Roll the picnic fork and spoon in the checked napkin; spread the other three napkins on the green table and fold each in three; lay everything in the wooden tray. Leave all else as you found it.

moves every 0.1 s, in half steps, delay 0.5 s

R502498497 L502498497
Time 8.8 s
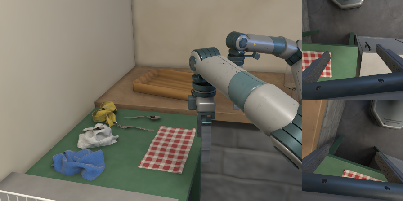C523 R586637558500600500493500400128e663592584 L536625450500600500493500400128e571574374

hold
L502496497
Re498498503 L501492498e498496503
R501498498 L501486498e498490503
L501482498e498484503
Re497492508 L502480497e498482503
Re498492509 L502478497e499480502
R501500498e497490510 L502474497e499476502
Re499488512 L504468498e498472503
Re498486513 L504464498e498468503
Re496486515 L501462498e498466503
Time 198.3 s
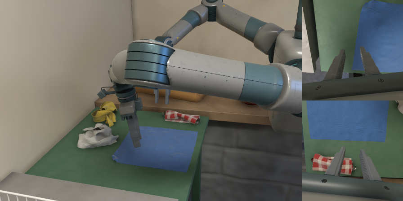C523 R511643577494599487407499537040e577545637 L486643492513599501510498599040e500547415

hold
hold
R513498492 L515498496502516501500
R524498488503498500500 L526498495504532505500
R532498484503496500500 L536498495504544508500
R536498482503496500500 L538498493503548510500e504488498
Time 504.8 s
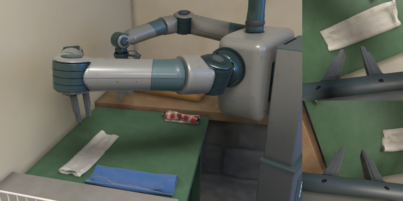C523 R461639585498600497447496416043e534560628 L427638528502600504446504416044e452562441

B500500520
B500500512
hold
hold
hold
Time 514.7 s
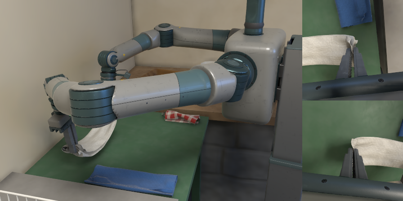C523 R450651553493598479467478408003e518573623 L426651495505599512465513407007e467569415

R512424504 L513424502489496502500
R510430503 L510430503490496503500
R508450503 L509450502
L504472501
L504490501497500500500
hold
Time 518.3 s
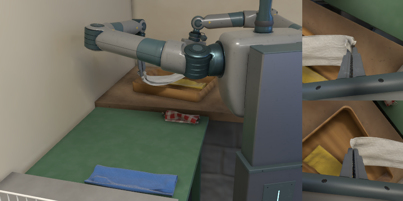C523 R551632661478597494406477476003e648563644 L489632648504600501404504473003e446561572

hold
hold
hold
hold
hold
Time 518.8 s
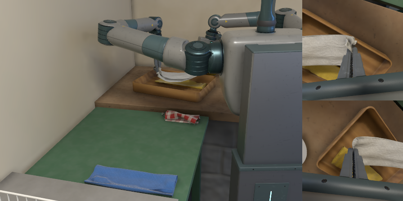C523 R572633667478597497403477490003e666563636 L509633663505600501401505487003e455562594

R501498498500502500500 L502498501500502500500
R490500497501514498500 L496500522502510501500
R476504495503526500500 L489504547504520505500
R468506493504536498500 L485506566505528506500
R465508493504540498500 L485506574504530508500
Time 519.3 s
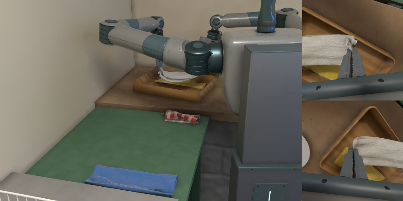C523 R573633667478597498403478491003e667563636 L510632664505600501401505488003e456562595

R465506493504542498500 L485506576507532508500
R463504492504542501500 L486504575507532508500
R465504493504542501500 L485506574507532508500
R465506493503542500500 L485506574506530509500e545502549
R465506493504542498500 L483506575506530509500e547500548
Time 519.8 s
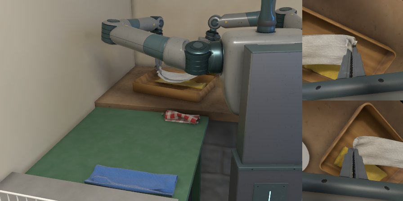C523 R570633667478598501402478502003e664562635 L509633670504600501400504497003e459562599

R468506493504540498500 L484506571507530508500
R476504495503528500500 L490502550
L496500525503512502500
hold
hold
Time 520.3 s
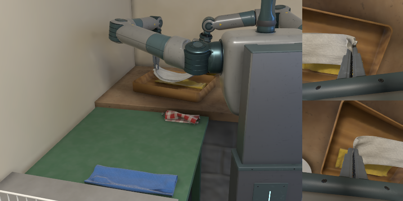C523 R561635666481598511408479534003e654558634 L505635688499600504402498522003e468562610

hold
hold
hold
R495516486 L494516488500498500500
R491536476 L488534476
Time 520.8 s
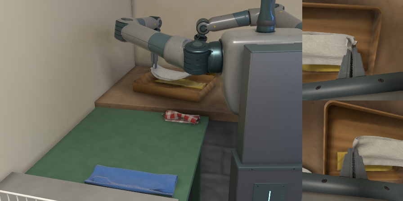C523 R557636665484598515414479547003e650557634 L503636697497600507406495533003e472563613

R485552466 L483552467
R483554467 L481556466500498500500
R486550472 L486552472500498500500
R491548478 L491546478
R493544482 L496544482
R495544484 L495542484
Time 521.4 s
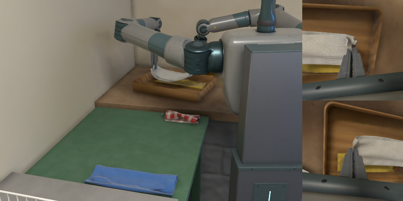C523 R556639664484598514414479547003e649558634 L502639695497600506406495533003e470564612

R492546477 L488546479
R489550472 L483550472
R488550469e477524498 L483550470e484518485
R491544468e481520498 L485542474
R496528479e481514498 L492526481
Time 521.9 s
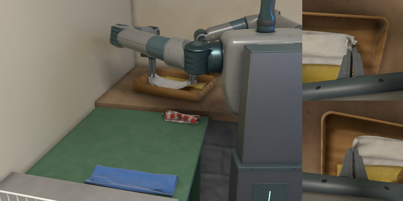C523 R553650659484598515414479547003e646564634 L499650690497600506405495532003e466569609

R500512487e493512500
L501502496
hold
hold
hold
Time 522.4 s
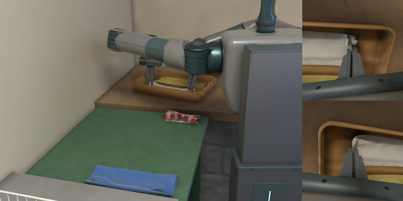C523 R550661653484598515414479547003e642569634 L495661685497600507405495532003e462573605

R502498497501502498519 L501498498500500500519
R505500496 L500500500
R508502496500500500500 L497502500500498500500
R512504494 L493502502502496501500
R518502489498500499500 L487500508502490501500
R528500483498500496500 L478498513502486501500
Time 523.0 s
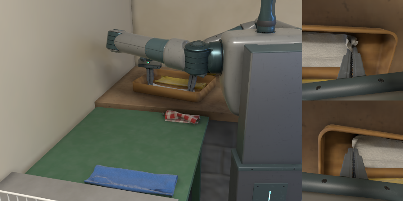C523 R550662652484598515414479547003e642570634 L495662684497600506405495532003e462573605

R535498477496500492500 L468496516500484500500
R540492477494500488500 L464492518500484500500
R530476483 L475476514500488500500
R518456493 L490458510500492500500
R507442500 L502442504500494500500
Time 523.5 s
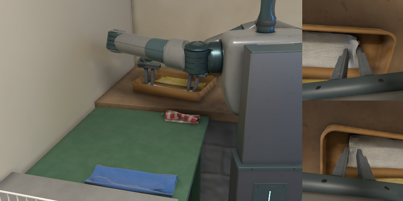C523 R552663652484598515414479547022e643570635 L494663685497600507405495529022e462574605

R505436504 L509434502
R510428507 L523426500
R517424510 L537422501502498501500
R522418514 L547416501500496500500e521460518
R525422514 L548420499
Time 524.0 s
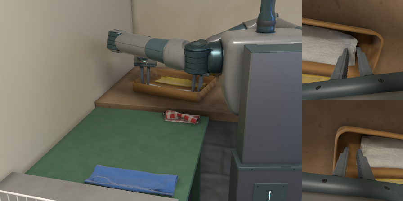C523 R558659649490599512413486548022e646565635 L488659689496600506402495519022e463573606

R517442510 L536442499
hold
hold
hold
hold
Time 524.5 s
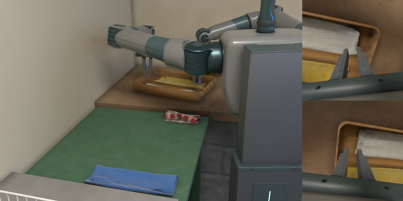C523 R561644651490599512413486548022e650556634 L494644690496600506402495517022e465565607

hold
hold
hold
R504498498 L504496498
hold
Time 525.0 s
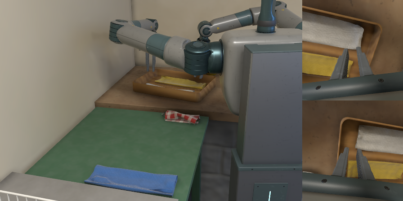C523 R562639652490599512413486548022e651554633 L497639690496600506401495516022e466564608

hold
R521498506497516500522 L529496472500488500522
R538498513496530499500 L557496448500478500500
R553498520494542501500 L577496428501468498500
R557498521494544501500 L585496424500466497500
R557498521494546501500 L582498424500466497500
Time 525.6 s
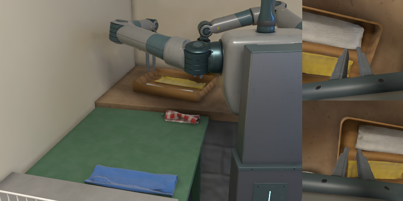C523 R562639652490599512413486548022e652554633 L497639690496600506401495516022e466563608

R556500522494546501500 L582498424498466496500
R556500522494546501500e530494500 L582498424498466496500e504488501
R556498522494544501500 L582498424499466494500
R554496521494544501500 L585498424499466494500
R557498521494544498500 L585498424498466496500
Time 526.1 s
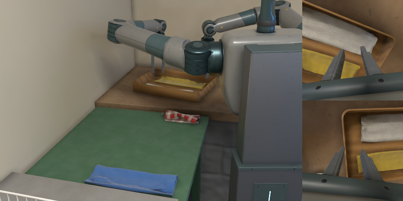C523 R571639656493599510429488569044e658554634 L511638678496600506400496496044e464562605

R556498519494546498500 L585496424498466496500
R556498522496546499500 L584498425498466496500
R556498522494546501500 L584498425498466496500
R556498522494544501500 L582498424498466496500e528488526
R556498522494544501500 L585498424498466496500e534486531
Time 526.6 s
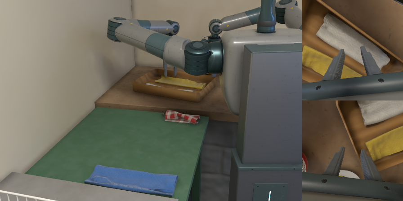C523 R582639661495600507456491589044e666552633 L528639662497600505404499472044e464560606

R554498521494544501500 L582498424501466496500e537482531
R554498521494546501500 L583498423501466496500e543484535
R554498521493546500500 L582498424498466496500e547486538
R554498521493546500500 L584498425498466496500e556486542
R554498521494546501500 L584498425498466496500e562486544
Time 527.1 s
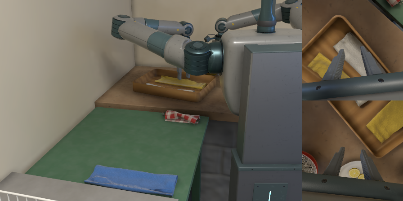C523 R593639666497600505484495599044e671552633 L544639649499600504413501451044e468559609

R554498521496544499500 L585498424498466496500e571484546
R554498521496544499500 L585498424498466496500
R553498520494544501500 L583498423500466497500
R551498519494544501500 L579498429501468496500
R539498515496532499500 L557498448500478497500
